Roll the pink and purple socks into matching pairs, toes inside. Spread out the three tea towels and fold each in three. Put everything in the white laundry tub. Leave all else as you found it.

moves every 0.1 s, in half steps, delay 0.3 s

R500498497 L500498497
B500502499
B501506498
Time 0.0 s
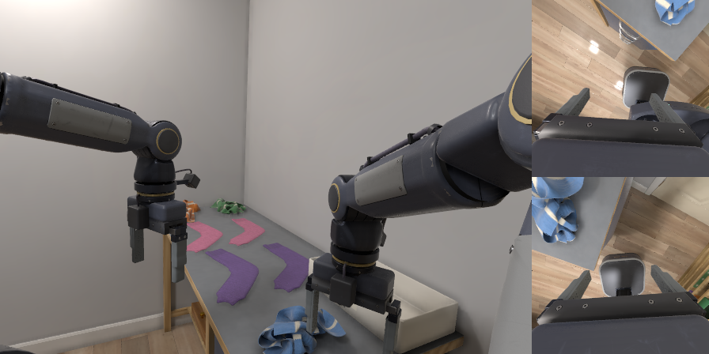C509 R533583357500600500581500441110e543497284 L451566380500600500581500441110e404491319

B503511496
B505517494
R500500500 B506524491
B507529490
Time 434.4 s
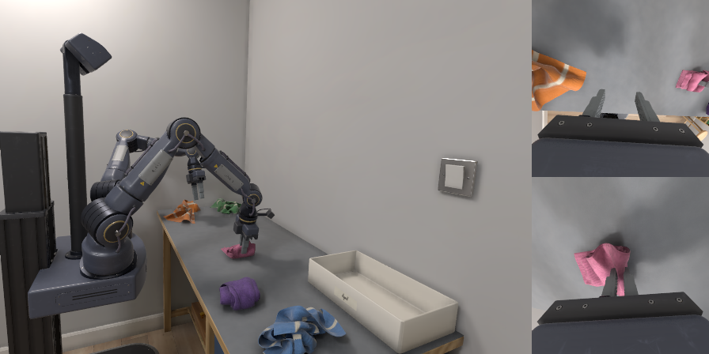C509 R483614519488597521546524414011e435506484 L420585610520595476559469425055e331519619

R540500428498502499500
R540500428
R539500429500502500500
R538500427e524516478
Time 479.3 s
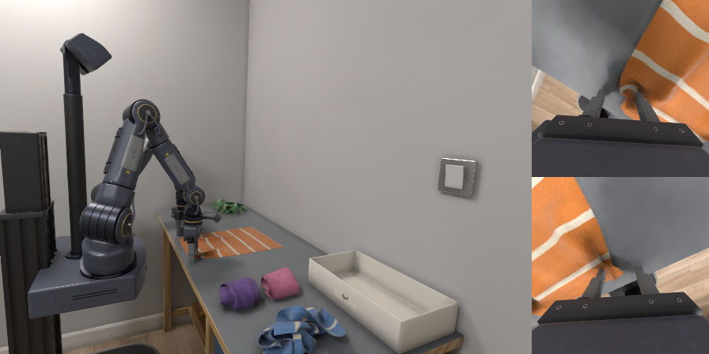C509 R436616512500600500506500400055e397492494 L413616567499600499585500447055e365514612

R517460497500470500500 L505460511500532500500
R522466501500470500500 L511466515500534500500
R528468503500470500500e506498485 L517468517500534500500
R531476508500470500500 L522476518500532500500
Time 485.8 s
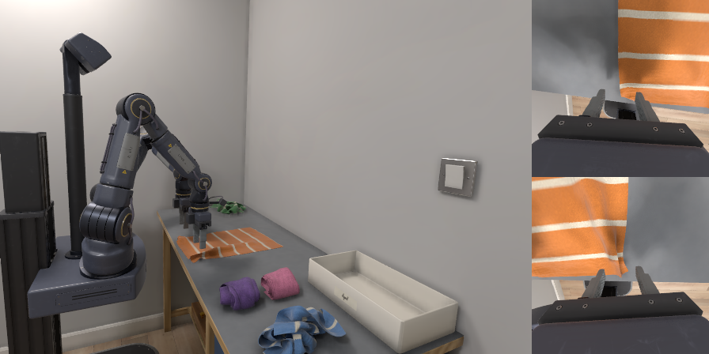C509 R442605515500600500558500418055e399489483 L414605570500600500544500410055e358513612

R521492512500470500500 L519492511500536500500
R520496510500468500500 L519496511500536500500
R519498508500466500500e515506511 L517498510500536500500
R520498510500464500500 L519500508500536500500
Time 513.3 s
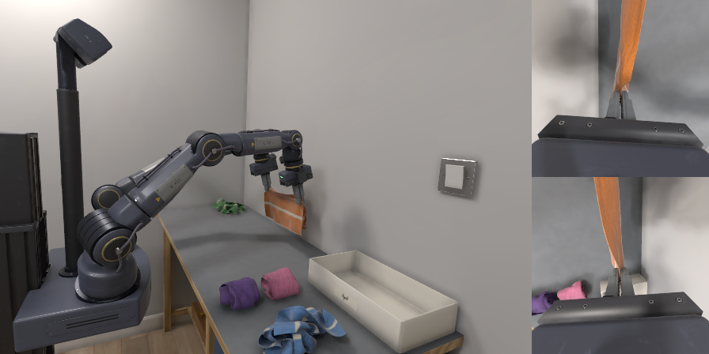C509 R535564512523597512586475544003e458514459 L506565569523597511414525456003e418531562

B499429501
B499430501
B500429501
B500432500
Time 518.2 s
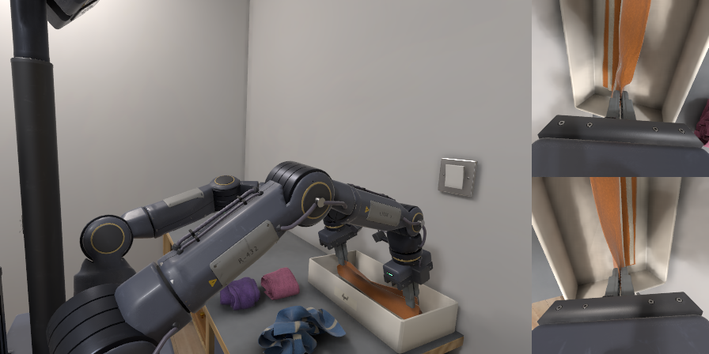C509 R590604421526596513586471543003e512526372 L562605478525596513414528457003e468549476

R475530487493500513500 L475530487493500513500
R480522490496500509500 L480524490496500509500e503522502
R487516493497500508500 L486516492497500508500
R494508495
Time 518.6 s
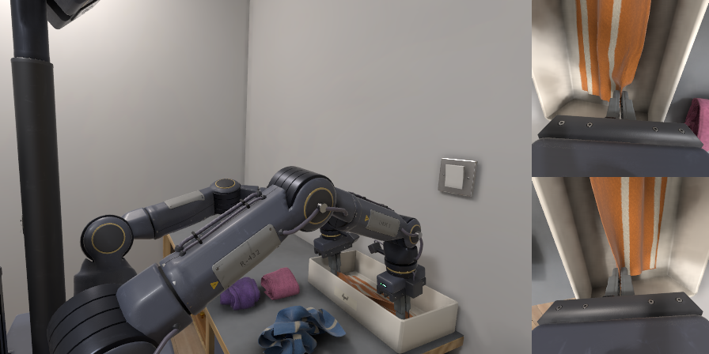C509 R584613418515599507588483544003e513529373 L556613475515599507412517456003e469552477

hold
hold
hold
L498500499
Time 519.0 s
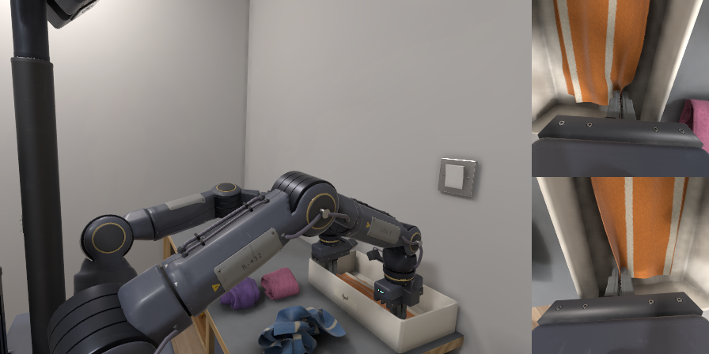C509 R582616417510599505589488544003e514530373 L554616474511599505411512456003e469554477

hold
R500498500500500500540 L500498500500500500540
R505496504500500500540 L505498504500500500540
R509498504500500500540 L509498504500500500540
R509498504500500500540 L509498504500500500538
R504498501500500500527 L503496502
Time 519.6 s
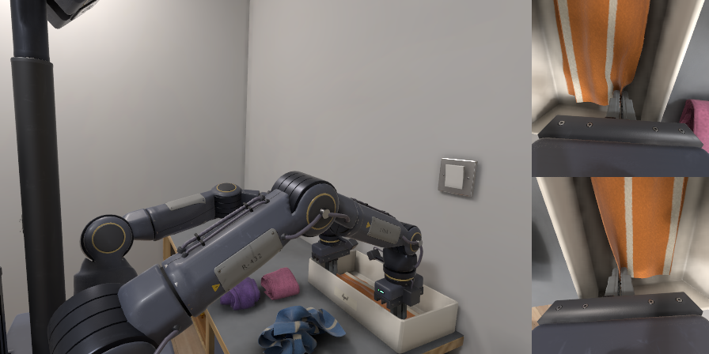C509 R582616418511599505589488544003e514531373 L554616474511599505411512456006e470555476

R500498500
hold
hold
hold
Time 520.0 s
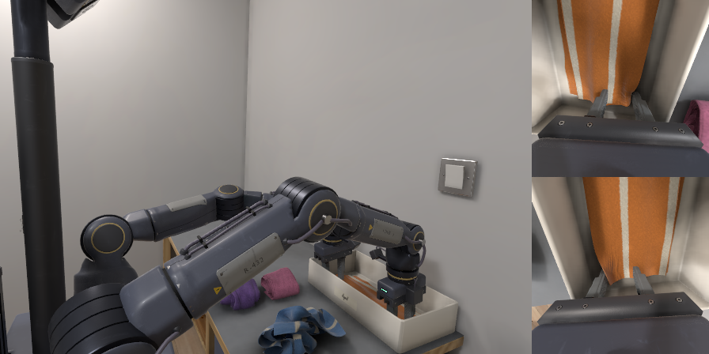C509 R584616418511599505589488544044e515533374 L556615475511599505411512456044e471555475

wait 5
R497496500 L497498500
hold
hold
L498498499
R497496498 L498496499
R497484498501500498500 L497484498501500498500
R495468496501500496500 L495466496502500497500
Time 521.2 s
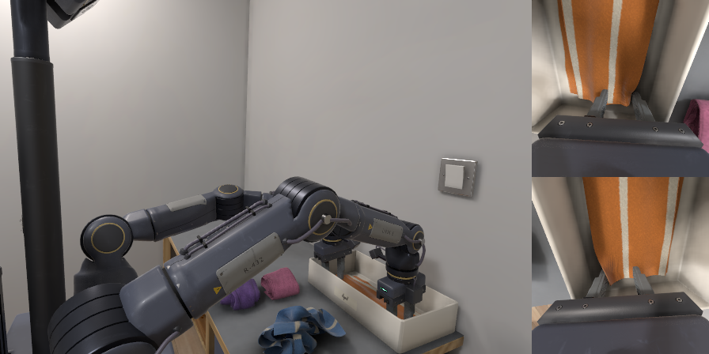C509 R584615419511599505589488544044e515533374 L556615475511599505411512456044e471555475

R494448495502500494500 L492446497502500494500
R491430496504500495500 L491430496502500494500
R491418496502502497500 L491418496
R491416496 L492416494501500498500
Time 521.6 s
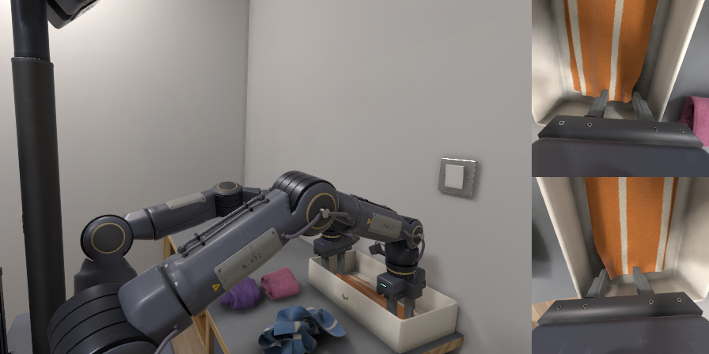C509 R583609418513599506588485544044e513528372 L555609475513599507411515456044e469551476

R489422495501504498500e480472498 L487422493501498498500e494472491
R480436490500506500500 L479436492500494500500
R460450484496514505500 L461450486496484505500
R444460475497522508500 L444458479495478506500
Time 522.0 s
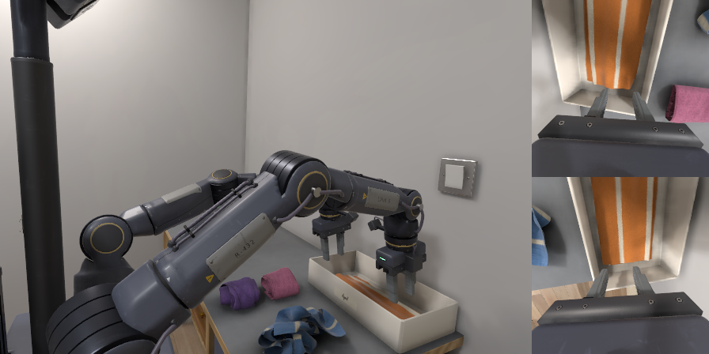C509 R581590417515599508589483542044e508520370 L553590473515599508412517455044e467542475

R444474475497520508500 L444474479495480506500
R456484478498514506500 L454486482496486505500
R477496488 L475496490498492503500
R492498497499502502500
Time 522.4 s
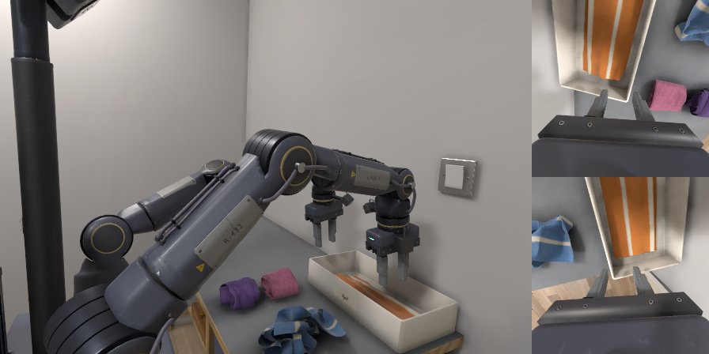C509 R572583413512599504594487531044e501511367 L543583470511599507418513444044e460535478

hold
hold
R494504495502498501506 L488500489
R487508493506498502500 L478502476497500500500
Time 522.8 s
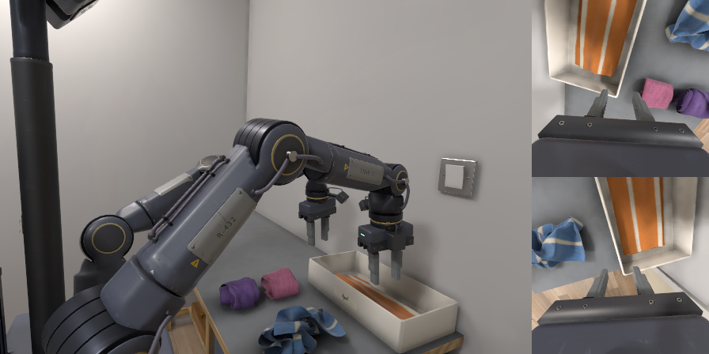C509 R569583412510599503595489528044e499509366 L541582469509599506420511441044e459534479

R480514490509496504500 L465504463496498499500e479498519
R475520490511494508500 L456506448494496498500e474496523
R471526486515492511500 L446508439493496500500
R470528483515492511500 L442508433490498500500
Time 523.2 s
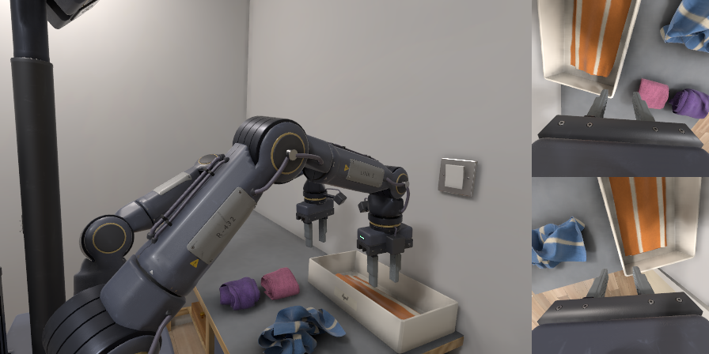C509 R567585411508599507595490529048e499507363 L536583464509599505421510440044e456533481

R467526484515492511500 L439508431491498499500
R467526484516492512500 L439510431491496499500e472490514
R470526483516492512500 L440510432490496500500e479494512
R469526485516492509500 L442510433490496500500e480492508
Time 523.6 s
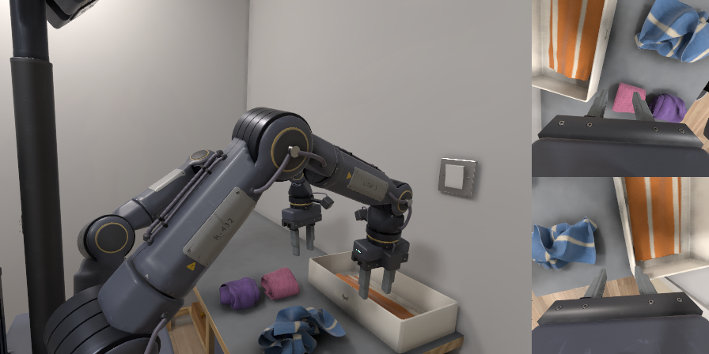C509 R560591408500598517594494534050e500505355 L524585450510599499422507438044e448529485

R469526485516492509500 L442508433493496500500e482490504
R467526484515492511500 L440508432491496499500e485490504
R469524485515492511500 L444508437491496499500e489492502
R472522487513494509500 L449508444493498500500
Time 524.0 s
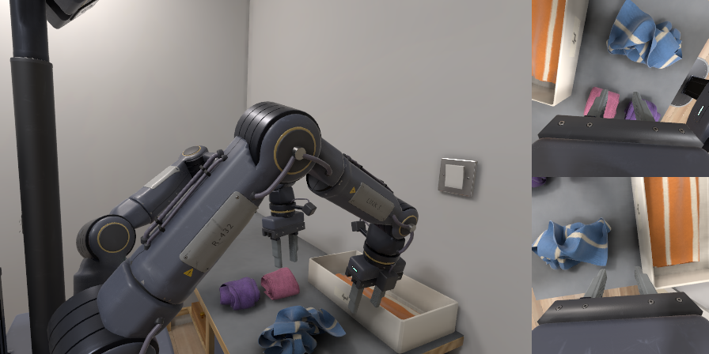C509 R554597404491595529592497539050e502505348 L511588436511599493424504435044e443527487

R478516489510494507500 L460506456494498501500
R486510492506496505500 L474502471
L488500486497500500500
hold
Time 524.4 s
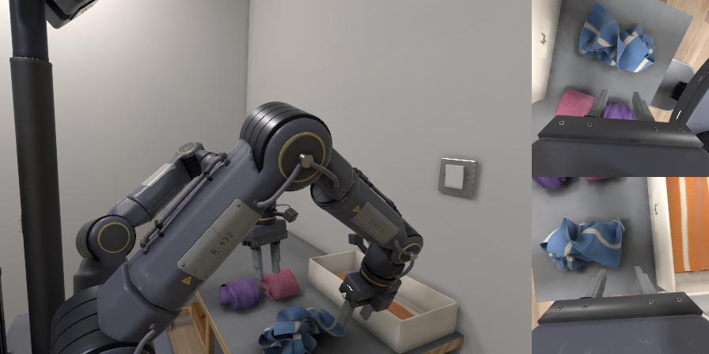C509 R548602402483591537590499544050e504506342 L501590424512599489426501433044e441525487

hold
hold
hold
R496506505497500498491
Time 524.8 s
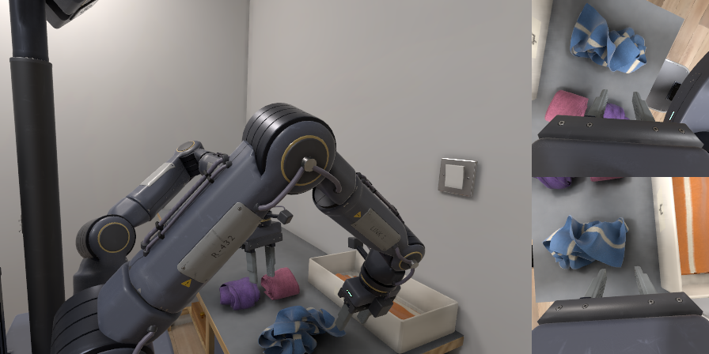C509 R548603401482591538590500544050e504506342 L500590422511599487426500433044e440524487

R496512512491500496500
R494522518483500493500 L497500500
R495530521480500490500
R493534520479500488500
R493534513481500489500
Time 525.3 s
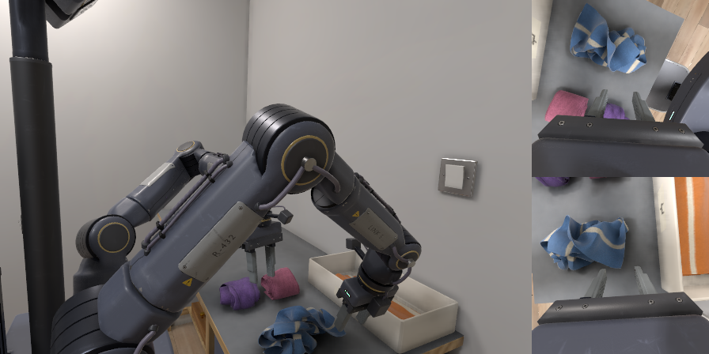C509 R547605403483593534590500544041e504507346 L500590422511599487426500433044e440524487

R493536510481498492500
R494536508483500493500
R496532505486500492500
R496522502490500493500
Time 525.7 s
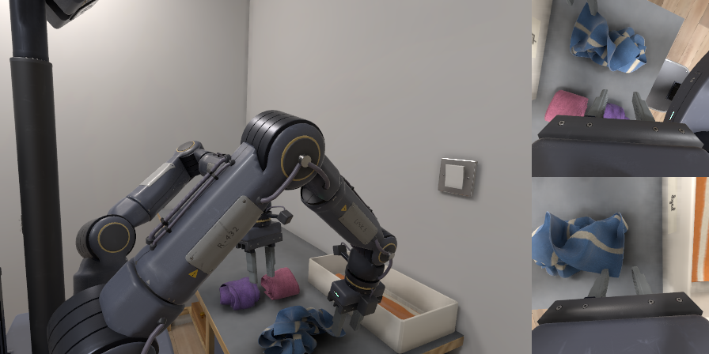C509 R546612407491598519590500544041e503508357 L499590422511599487426500433044e440524487

R497510500495500496500
hold
hold
R498498499500500500460
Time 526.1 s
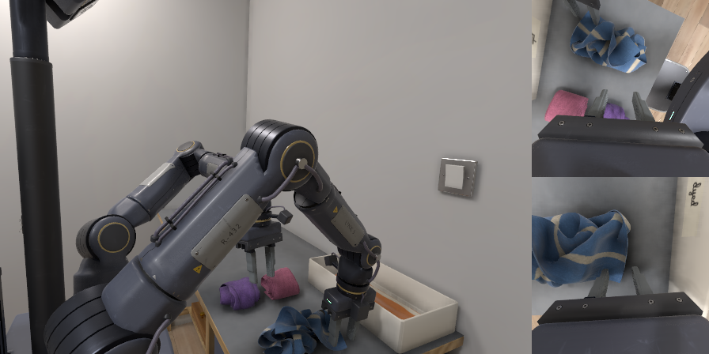C509 R546619408495599510590500544041e502510363 L499590422511599487426500433044e440524487

hold
hold
hold
hold
hold
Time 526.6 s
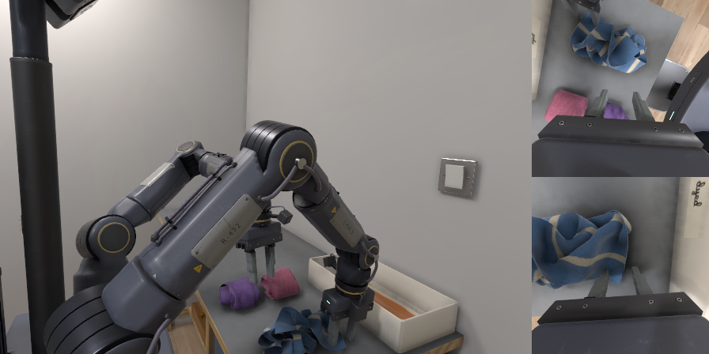C509 R545619408495599509590500544032e502510363 L499590422511599487426500433044e440524487

R500500500
hold
hold
hold
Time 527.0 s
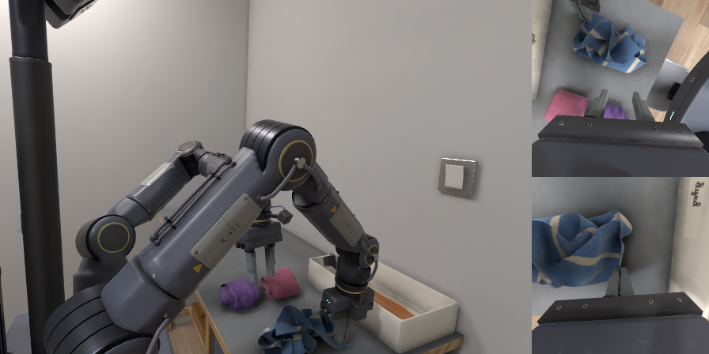C509 R545618408495599509590500544002e502510363 L499590422511599487426500433044e440524487

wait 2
R500500500
R498490499500504500500 L499496502498500499500
R496476499500510500500 L498492506495502496500
R490456500498518499500e473476500 L496488512493504493500
R487440501498526499500e462470497 L494486518491504491500
R486428499498530499500e459468492 L496484522490504490500
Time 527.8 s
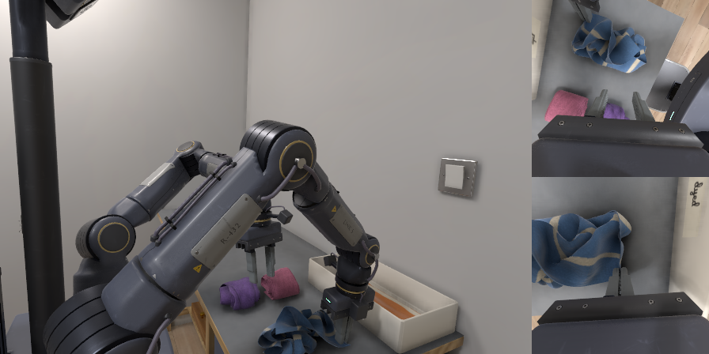C509 R546617408495599509591500542002e501509362 L500590423512598486426500433044e439525488

R487426498498530499500e459468488 L499484519488506489500
R486424499500532500500e461468486 L500484517488506489500
R484426498501534498500 L501486516487506491500
R485430497501532496500 L501486516489506492500
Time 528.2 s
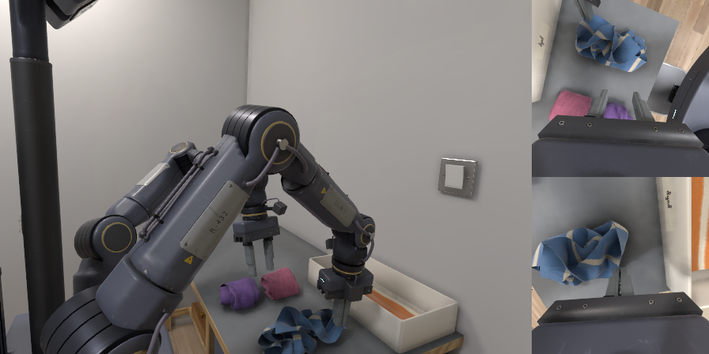C509 R543604408498600509597500524002e492501361 L499587427518596479424500436044e431527493

R482430497502532494500 L501484516490506493500
R482432497504532495500 L502486514490506493500
R482430497504534495500 L502486514490506493500
R481432496504534495500 L502486514490506493500
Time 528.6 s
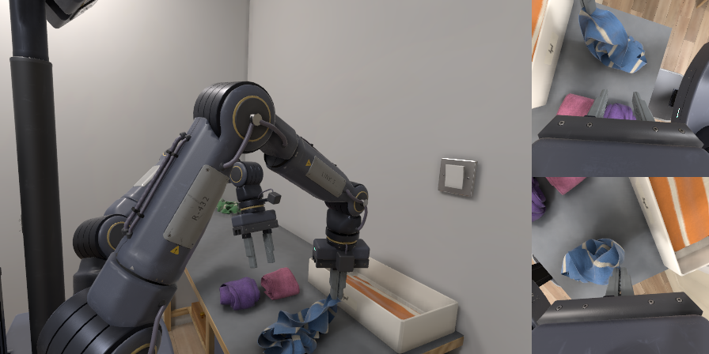C509 R540588408503599510600497500002e483495356 L499583431523592469421500439044e424530498

R481434496502532494500 L503488512490506493500
R484434495502532494500 L505488511490504493500
R485432497504532495500 L505488511490504493500
R486430495504532495500 L505488511490506493500
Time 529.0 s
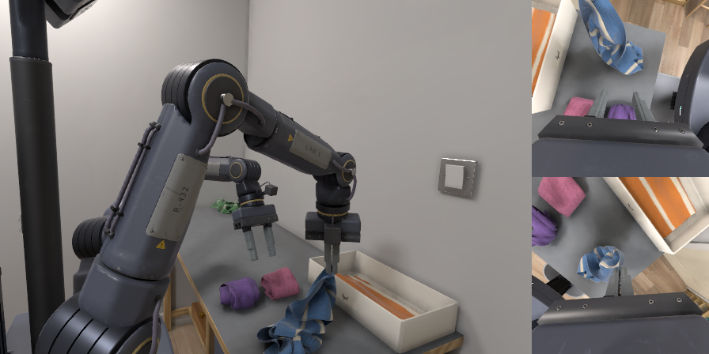C509 R536573407509599511597494475002e474490350 L500581434526588461418500443044e420535502

R490428493503532492500 L506488509490506493500
R494428495507530493500 L505488506490504493500
R495428496510530493500e476494482 L504488505489504492500e493534513
R497426498514528491500e475494480 L504488505487506493500
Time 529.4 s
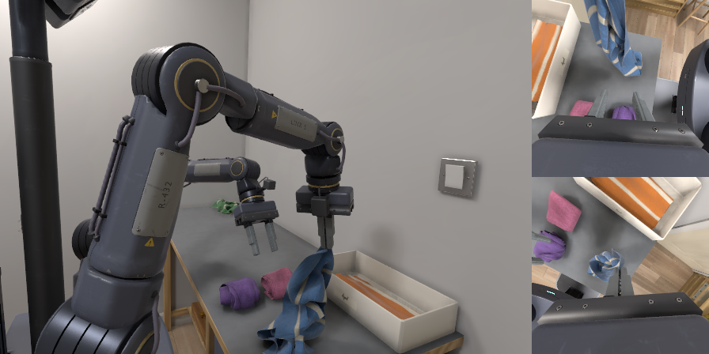C509 R533558407516598510587490452002e468488346 L502578437529584454415500447044e418540504

R496424499515526489500 L503490507487506493500
R497422498517526490500 L505490504489504492500
R500420497517526490500 L505490504487504493500
R500420497515526489500 L503488502487504493500
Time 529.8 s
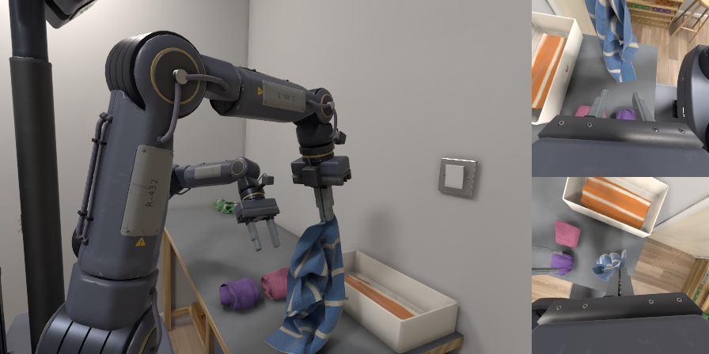C509 R532542406525596514574490433002e463487340 L503576438531578445413500450044e417547507

R498420499515526489500 L503490502489504495500
R501424498514524491500 L503492502490504493500
R501432498513522492500 L504492501490504493500
R500450500512516494500 L503494500492504497500
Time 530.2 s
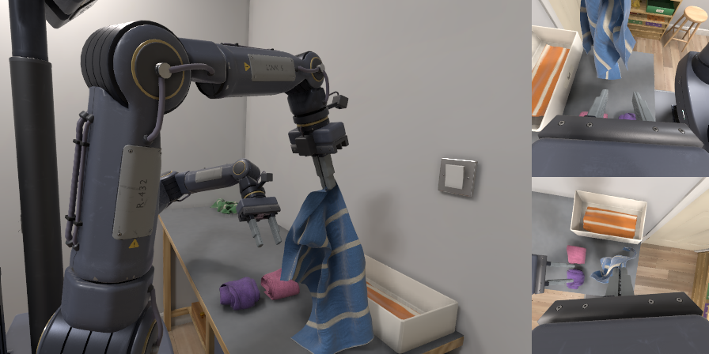C509 R532525406536591520559494419002e460486336 L504574439534570437412500453044e416553508

R500466497508512496500 L501496498494502498500
R501480496 L500496497
hold
hold
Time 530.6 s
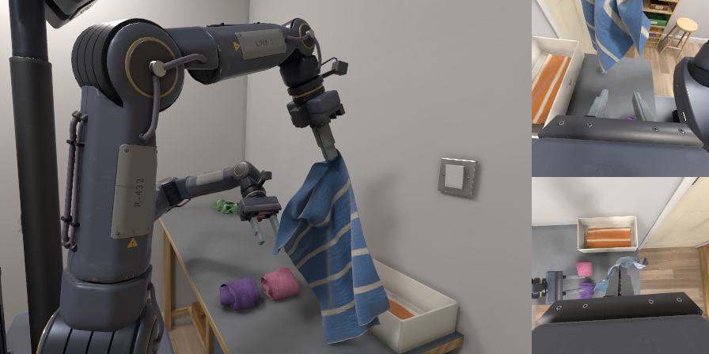C509 R533511406544587522545500411002e459486337 L505573440534564431411500455044e416558509

hold
R498500499501500498500
hold
L500500497
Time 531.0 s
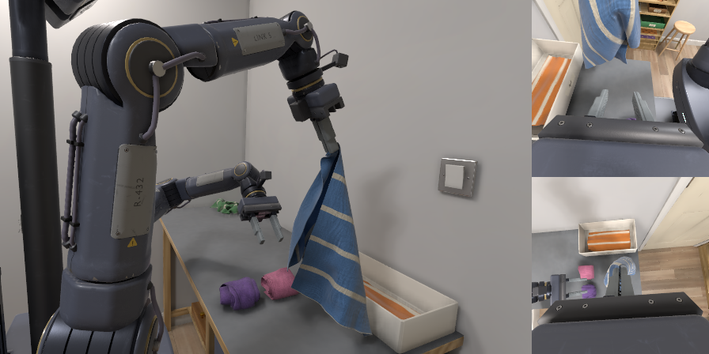C509 R533510406544587522545500410002e459486337 L505572440534564431411500455044e416558509

hold
hold
hold
hold
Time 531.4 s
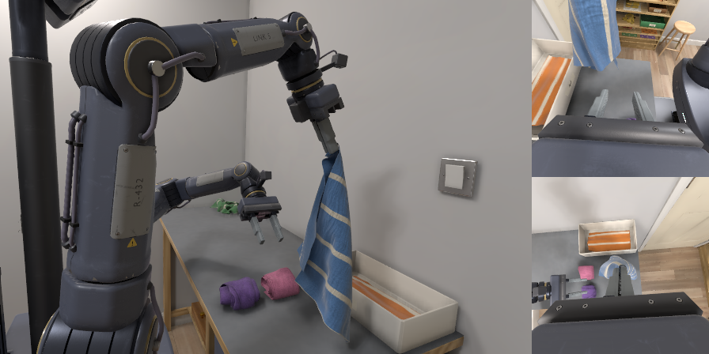C509 R533510407545586522545500411002e459486336 L505573440534564431411500455044e416558509

hold
hold
hold
hold
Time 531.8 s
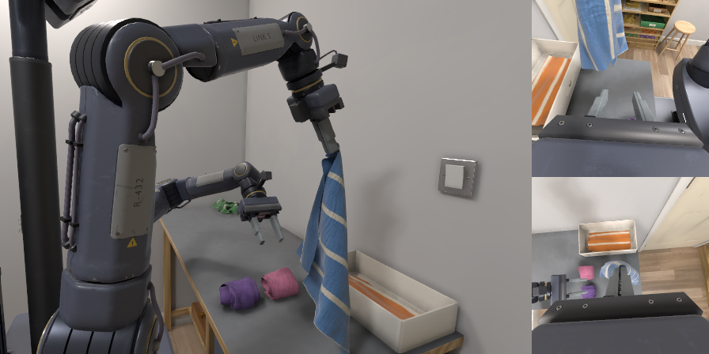C509 R533510407545586522545500411002e459486336 L505573440534564431411500455044e416558509

hold
hold
hold
hold
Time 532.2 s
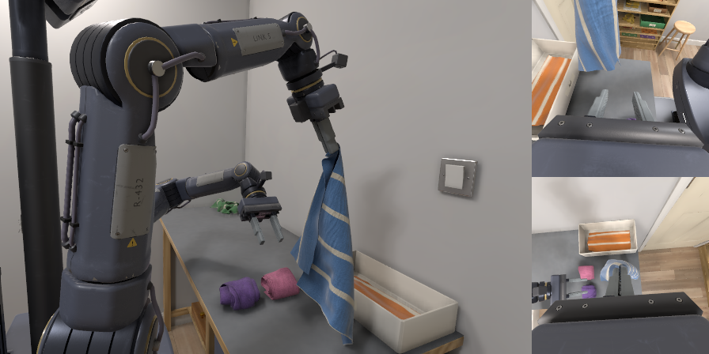C509 R533510407545586522545500411002e459486336 L505573440534564431411500455044e416558509

hold
hold
hold
hold
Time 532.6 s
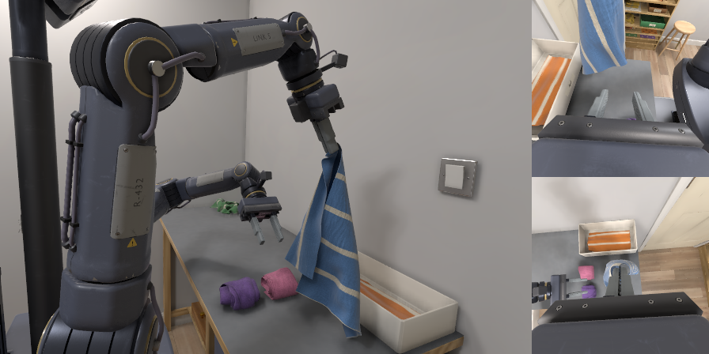C509 R533510407545586522545500411002e459486336 L505573440534564431411500455044e416558509

hold
hold
hold
hold
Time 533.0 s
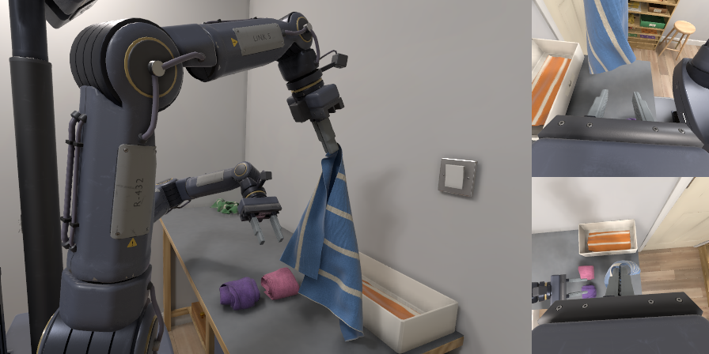C509 R533510407545586522545500411002e459486336 L505573440534564431411500455044e416558509

hold
hold
hold
hold
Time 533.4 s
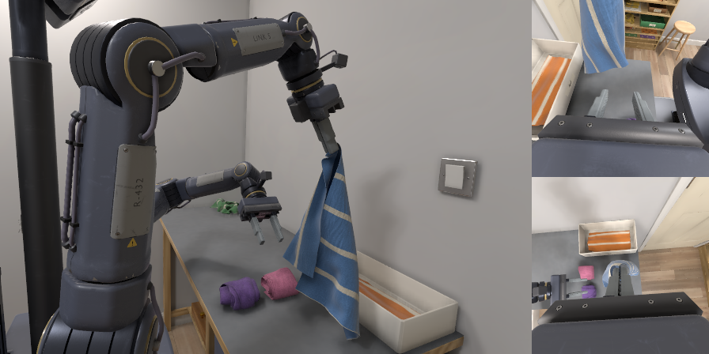C509 R533510407545586522545500411002e459486336 L505573440534564431411500455044e416558509

hold
hold
hold
hold
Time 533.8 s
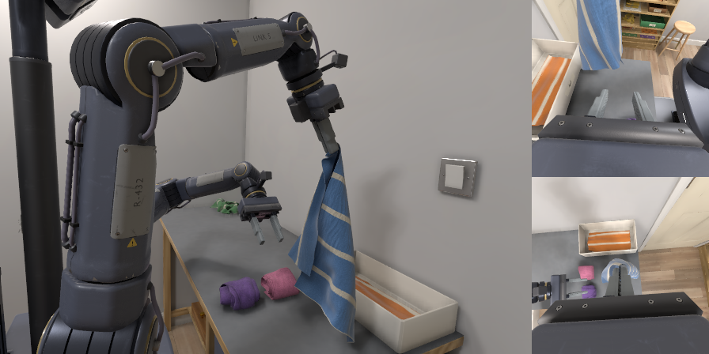C509 R533510407545586522545500411002e459486336 L505573440534564431411500455044e416558509

hold
hold
hold
hold
